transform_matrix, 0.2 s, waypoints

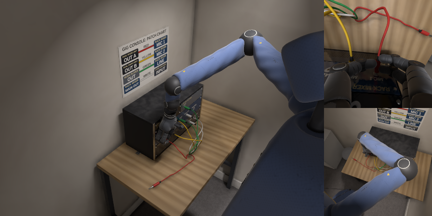R 718 -44 892, 11 4 -99, -32 95 0, 4, tips 0 -14 158, 15 11 159, -15 12 160. Base. Camera -123 598 1861, 66 -48 -58, -59 -81 1
matrix: -0.941 -0.321 0.109 0.718 -0.319 0.947 0.036 -0.044 -0.115 -0.001 -0.993 0.892; gripper: 0.004; thumb: 0.000 -0.014 0.158; index: 0.015 0.011 0.159; middle: -0.015 0.012 0.160
base: 0.000 0.000 0.000

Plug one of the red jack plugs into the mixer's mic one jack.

matrix: -0.938 -0.326 0.118 0.728 -0.324 0.946 0.033 -0.041 -0.123 -0.008 -0.992 0.892; gripper: 0.000; thumb: 0.000 0.002 0.147; index: 0.015 -0.002 0.152; middle: -0.015 -0.003 0.151
